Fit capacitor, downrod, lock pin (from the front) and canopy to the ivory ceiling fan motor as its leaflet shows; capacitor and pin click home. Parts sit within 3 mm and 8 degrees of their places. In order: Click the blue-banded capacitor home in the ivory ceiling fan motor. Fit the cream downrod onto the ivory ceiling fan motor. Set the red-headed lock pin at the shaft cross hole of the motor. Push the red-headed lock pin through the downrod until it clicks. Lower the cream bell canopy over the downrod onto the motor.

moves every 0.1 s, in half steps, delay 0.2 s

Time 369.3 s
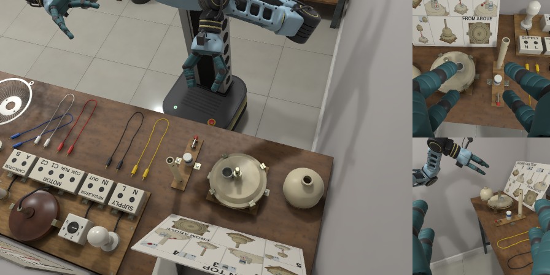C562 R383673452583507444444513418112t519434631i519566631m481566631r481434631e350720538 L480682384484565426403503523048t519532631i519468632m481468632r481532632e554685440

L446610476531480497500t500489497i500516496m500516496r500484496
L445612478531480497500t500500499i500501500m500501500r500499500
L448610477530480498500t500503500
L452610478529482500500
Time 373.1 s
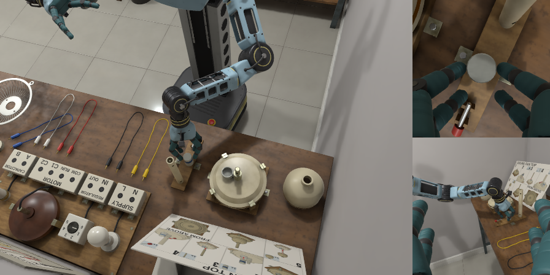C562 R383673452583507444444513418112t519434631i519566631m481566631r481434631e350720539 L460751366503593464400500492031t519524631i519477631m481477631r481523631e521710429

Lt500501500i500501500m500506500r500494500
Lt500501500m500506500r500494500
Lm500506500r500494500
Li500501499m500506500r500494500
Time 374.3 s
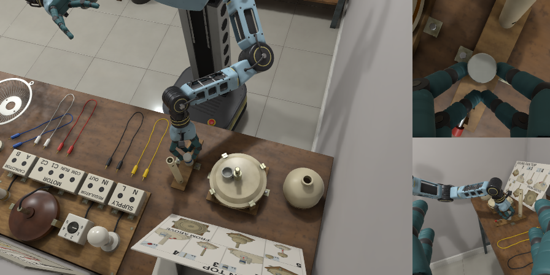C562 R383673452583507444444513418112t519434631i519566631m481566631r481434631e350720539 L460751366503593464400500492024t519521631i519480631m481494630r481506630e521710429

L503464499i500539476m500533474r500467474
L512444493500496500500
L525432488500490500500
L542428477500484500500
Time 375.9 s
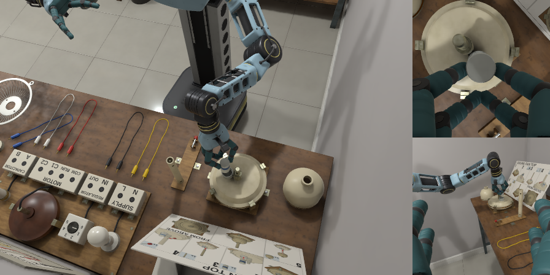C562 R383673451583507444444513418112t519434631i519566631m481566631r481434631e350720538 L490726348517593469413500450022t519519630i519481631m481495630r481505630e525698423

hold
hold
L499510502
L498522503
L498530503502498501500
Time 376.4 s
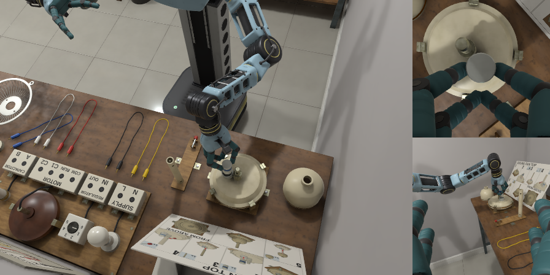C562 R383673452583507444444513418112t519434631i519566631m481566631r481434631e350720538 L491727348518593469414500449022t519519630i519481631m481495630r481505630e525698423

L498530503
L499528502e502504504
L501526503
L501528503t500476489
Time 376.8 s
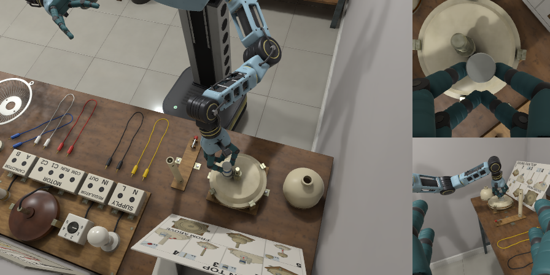C562 R383673451583507444444513418112t519434631i519566631m481566631r481434631e350720538 L491731348518594470414500449022t519519630i519481631m481495630r481505630e525700424

L500528500
L500524500
L501520498
L501508498
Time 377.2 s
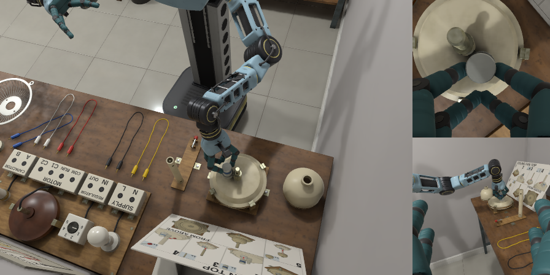C562 R383673452583507444444513418112t519434631i519566631m481566631r481434631e350720538 L491734348519593469414500449022t519519630i519481630m481495630r481505630e525700425

L502500501502502501500
L502496501
L502494501
hold
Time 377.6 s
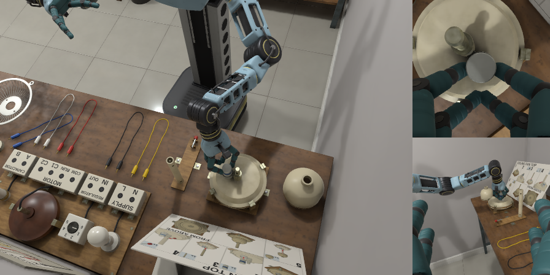C562 R383673452583507444444513418112t519434631i519566631m481566631r481434631e350720538 L491735348519593469414500449022t519519630i519481630m481495630r481505630e525700425

hold
Lt500481492i500531484m500526482r500474482
L499496502t500493498i500511496m500510495r500490495
Lt500501500i500499500m500499500r500501500
Lt500503500i500497500m500497500r500503500
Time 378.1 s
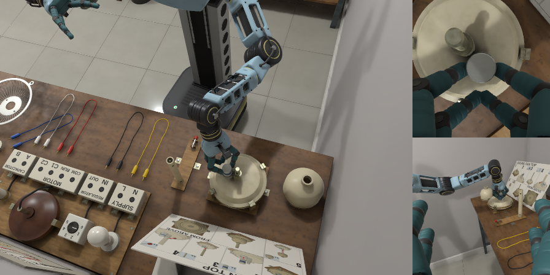C562 R383673451583507444444513418112t519434631i519566631m481566631r481434631e350720538 L491735348518594470414500449023t519519630i519480630m481495630r481505630e525700425

Lt500505500i500496500m500495500r500505500
Lt500513500i500489500m500480500r500520500
Lt500509501i500489500m500480501r500520501
Lt500503501i500495500
Li500501500
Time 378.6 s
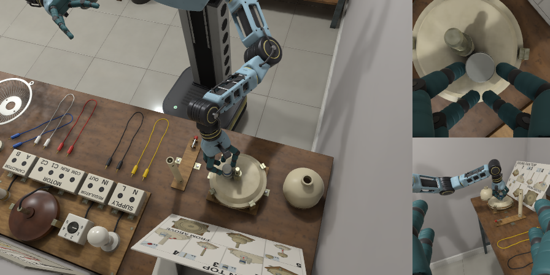C562 R383673452583507444444513418112t519434631i519566631m481566631r481434631e350720538 L491735348518593469414500449035t519525630i519475631m481488630r481512630e525700425

hold
Lm500498500r500502500
hold
hold
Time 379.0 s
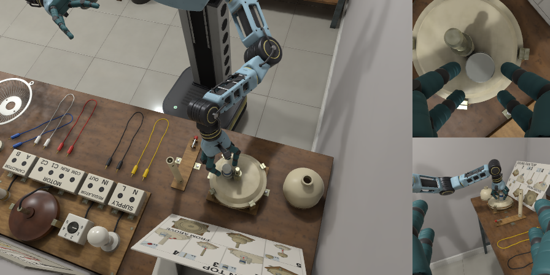C562 R383673452583507444444513418112t519434631i519566631m481566631r481434631e350720538 L491735348518593469414500449041t519528631i519471631m481472631r481528631e525700425

L497480508
L493462514500502500500
L484446523503518495500
L480444530505536489500
L475452531509558482500
L470462531512572479500
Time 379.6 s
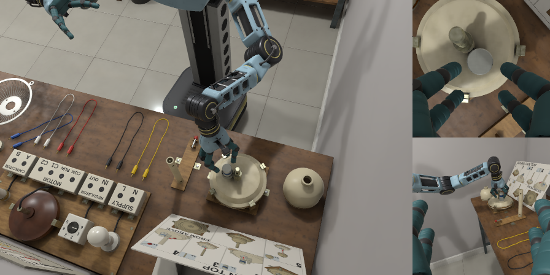C562 R383673451583507444444513418112t519434631i519566631m481566631r481434631e350720538 L490730349518593469413501452041t519528631i519471631m481472631r481528631e526699424

L470474528511580476500
L471482526512582474500e506480494
L473488526512582474500
L472490524512582474500
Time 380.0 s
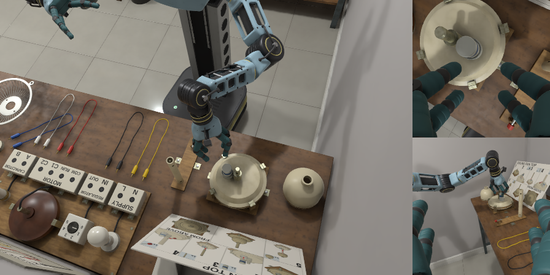C562 R383673452583507444444513418112t519434631i519566631m481566631r481434631e350720538 L484723354516593468402514489041t519528631i519471631m481472631r481528631e527696423

L473492523511582476500
L472492520509582475500
L472492520509582475500
L471492519511582473500
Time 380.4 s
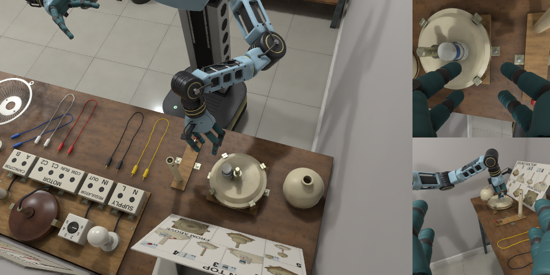C562 R383673452583507444444513418112t519434631i519566631m481566631r481434631e350720538 L479721358515593466412528538041t519528631i519471631m481472631r481528631e528693423

L470492516508582474500
L471492514508582474500
L471492512508582474500
L469492511509582472500
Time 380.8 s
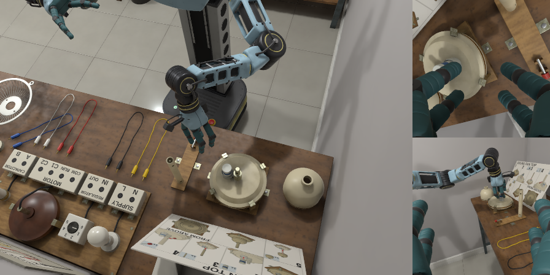C562 R383673452583507444444513418112t519434631i519566631m481566631r481434631e350720538 L474720361513593465447536577041t519528631i519471631m481472631r481528631e527692422

L468492508507582471500e488482489
L469492506506582473500
L468492505506582473500
L469492503506582473500
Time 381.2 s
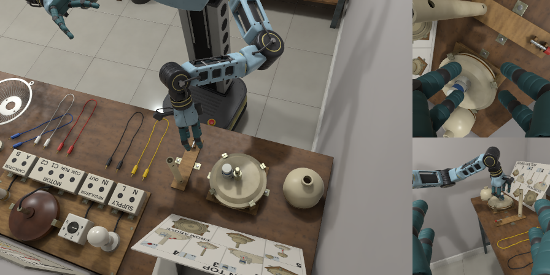C562 R383673452583507444444513418112t519434631i519566631m481566631r481434631e350720538 L469719362510593464496537593041t519528631i519471631m481472631r481528631e525690420

L467492502504582472500
L467492499504582472500
L466494497504582472500
L466496497503582471500
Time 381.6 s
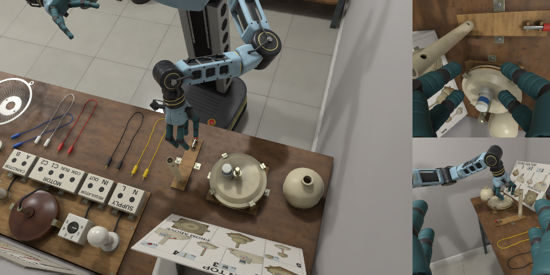C562 R383673452583507444444513418112t519434631i519566631m481566631r481434631e350720538 L463718362508593463547529583041t519528631i519471631m481472631r481528631e523687419

L467502495502582472500
L468506493502582472500
L473514489502574475500
L474522488500562478500
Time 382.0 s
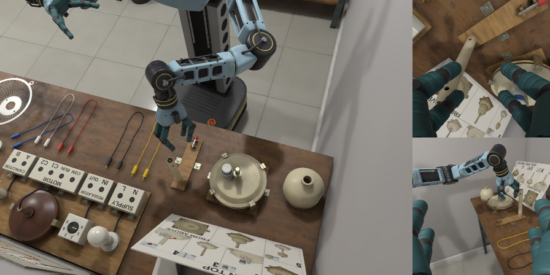C562 R383673452583507444444513418112t519434631i519566631m481566631r481434631e350720538 L457717361505592462585516550041t519528631i519471631m481472631r481528631e519685417

L483528486500542486500
L491528489499526490500
L497520493
hold
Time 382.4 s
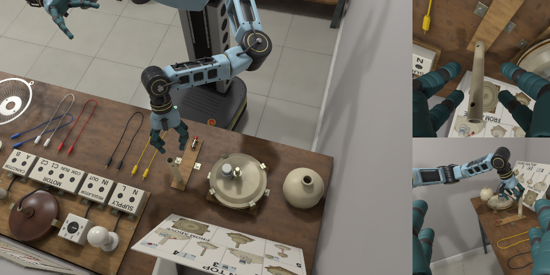C562 R383673452583507444444513418112t519434631i519566631m481566631r481434631e350720538 L452721359503592461599502513041t519528631i519471631m481472631r481528631e516685416

hold
L502498501
hold
L501498498
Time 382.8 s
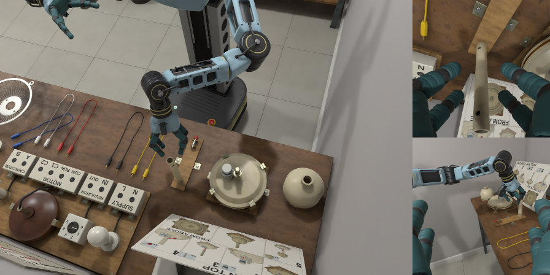C562 R383673452583507444444513418112t519434631i519566631m481566631r481434631e350720538 L452723358503592461600500508041t519528631i519471631m481472631r481528631e516686416

L503502485
L504506469
L507508454
L504510447
L505510446
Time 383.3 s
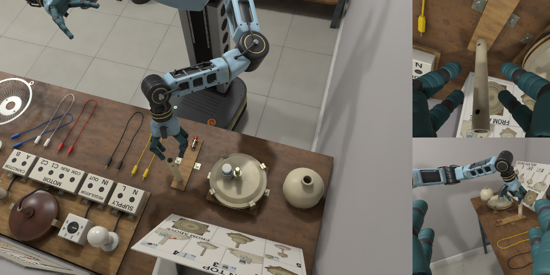C562 R383673452583507444444513418112t519434631i519566631m481566631r481434631e350720538 L452724354503592461600500508041t519528631i519471631m481472631r481528631e515686416

L504510447
L505508453
L502506461
L504504476
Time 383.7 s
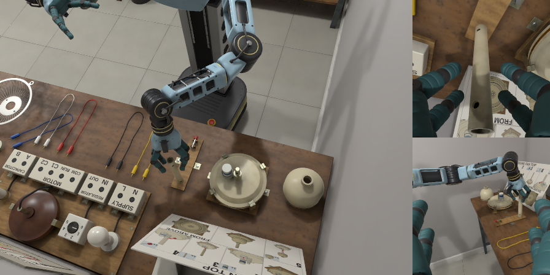C562 R383673452583507444444513418112t519434631i519566631m481566631r481434631e350720538 L453726345503592462600500508041t519528631i519471631m481472631r481528631e510685415

hold
hold
hold
hold
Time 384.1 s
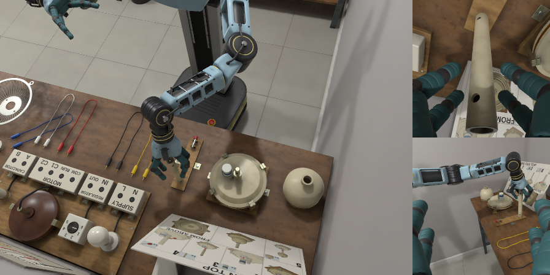C562 R383673452583507444444513418112t519434631i519566631m481566631r481434631e350720538 L453727340503592462600500508041t519528631i519471631m481472631r481528631e506684415

Lt500495500i500505500m500505500r500495500
hold
Lt500495500i500505500m500505500r500495500
Lt500495500i500505500m500505500r500495500
Lt500495500i500505500m500505500r500495500
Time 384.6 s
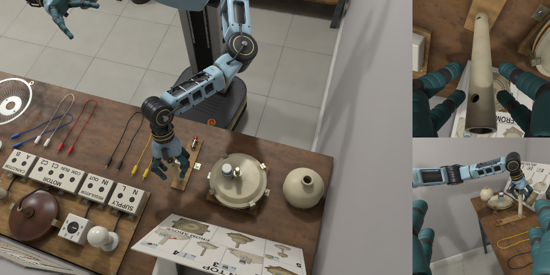C562 R383673452583507444444513418112t519434631i519566631m481566631r481434631e350720538 L453727340503592461600500508035t519525631i519474631m481474631r481526631e506685415

Lt500495500i500505500m500505500r500495500
Lt500495500i500505500m500505500r500495500
Lt500495500i500505500m500505500r500495500
Lt500499500i500505500m500505500r500495500
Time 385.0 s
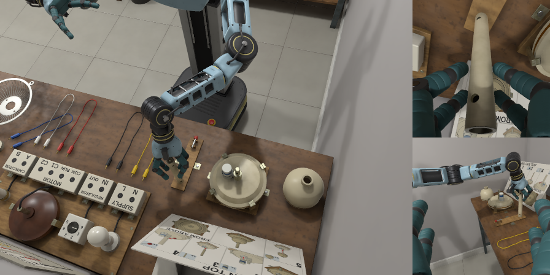C562 R383673452583507444444513418112t519434631i519566631m481566631r481434631e350720538 L453727340503592461600500508024t519519631i519479631m481480631r481520631e506685415

Li500499500m500505500r500495500
Lm500505500r500495500
Lm500505500r500495500
Lm500505500r500495500
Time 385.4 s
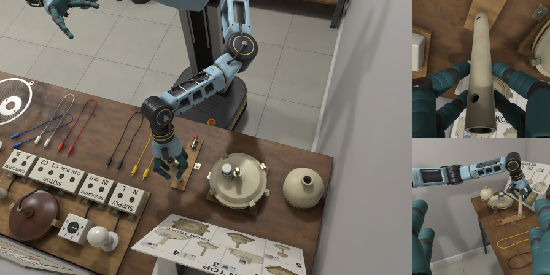C562 R383673452583507444444513418112t519434631i519566631m481566631r481434631e350720538 L453727340503592461600500508020t519518632i519481632m481485631r481515631e506685415

Li500501500m500505500r500495500
Lm500505500r500495500
Lm500505500r500495500
Lt500490496i500514495m500512494r500488494
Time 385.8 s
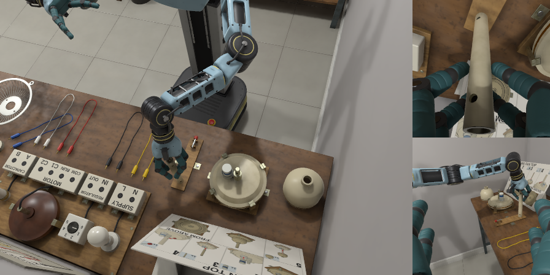C562 R383673452583507444444513418112t519434631i519566631m481566631r481434631e350720538 L453727340503592461600500508022t519518631i519480631m481491631r481509631e506685415

Lt500481492i500527487m500524485r500476485
Lt500475487i500537479m500532475r500468475
hold
L502488501i500536479m500531476r500469476
L502468501e497484498
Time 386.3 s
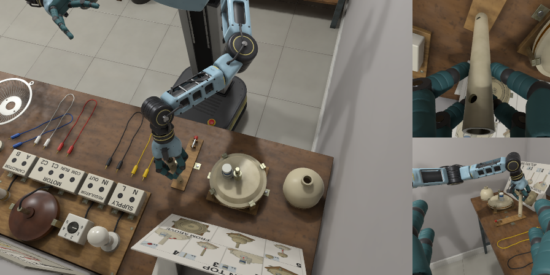C562 R383673451583507444444513418112t519434631i519566631m481566631r481434631e350720538 L453727340503592461600500508016t519515630i519482631m481495630r481505630e506685415

L501446503e496472495
L501428503
L505418503500504500500
L513414502500508500500
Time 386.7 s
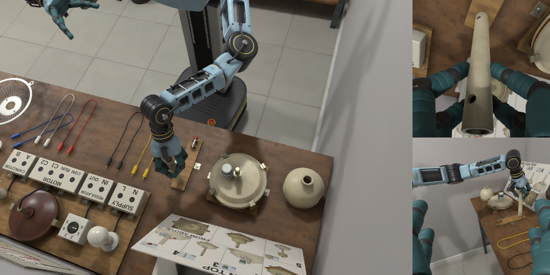C562 R383673451583507444444513418112t519434631i519566631m481566631r481434631e350720539 L453723340503592461600500508016t519514630i519482631m481495630r481505630e507683414

L531416501500516500500
L549422499500526500500
L569430498500534500500
L579438497502540501500
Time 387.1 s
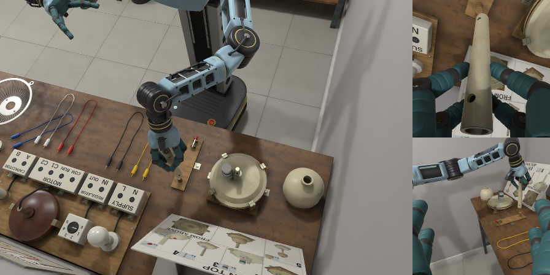C562 R383673451583507444444513418112t519434631i519566631m481566631r481434631e350720539 L455709340501592461600500504016t519514630i519482631m481495630r481505630e508677414

L584448496502544501500
L584456496500544500500
L584460496500546500500
L584464496500544500500
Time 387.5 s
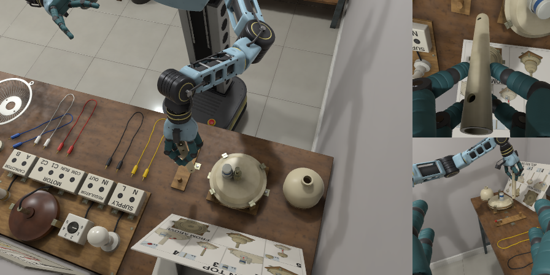C562 R383673452583507444444513418112t519434631i519566631m481566631r481434631e350720539 L467698339492592462598501481016t519514630i519482631m481495630r481505630e519674415

L584468496500546500500
L584470496500544500500
L583476498498544499500
L582482497498542499500
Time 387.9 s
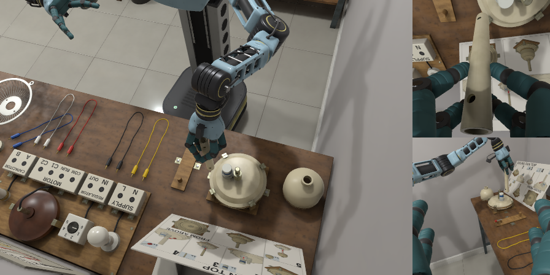C562 R383673451583507444444513418112t519434631i519566631m481566631r481434631e350720538 L482692338482592465589501455016t519514630i519482631m481495630r481505630e528672418

L569494498498538499500
L549508499501526498500
L528514502501516498500
hold
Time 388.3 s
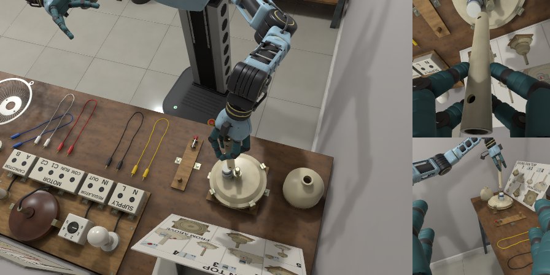C562 R383673451583507444444513418112t519434631i519566631m481566631r481434631e350720538 L496689338473592471575501434016t519514630i519482631m481495630r481505630e532670420

hold
hold
hold
hold
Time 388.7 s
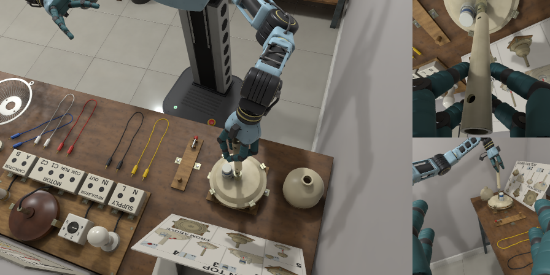C562 R383673451583507444444513418112t519434631i519566631m481566631r481434631e350720538 L499692337472592473570501429016t519514630i519482631m481495630r481505630e533671421

L498496506
hold
hold
hold
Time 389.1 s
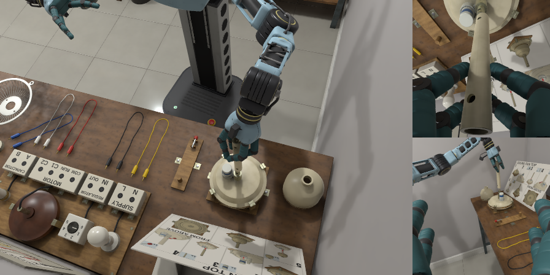C562 R383673451583507444444513418112t519434631i519566631m481566631r481434631e350720538 L499692337472592473570501429016t519514630i519482631m481495630r481505630e533671421

L498506503502502501500
L499516502503502502500
L499524502503502502500t500478490i500537478
L501528503
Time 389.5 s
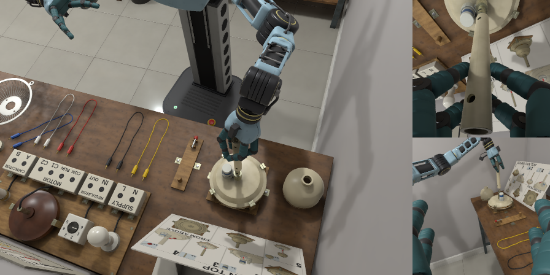C562 R383673451583507444444513418112t519434631i519566631m481566631r481434631e350720538 L499692338472592473570501429016t519514630i519482631m481495630r481505630e533671421

L499532504
L499536504e509508504
L499538504
L499532504
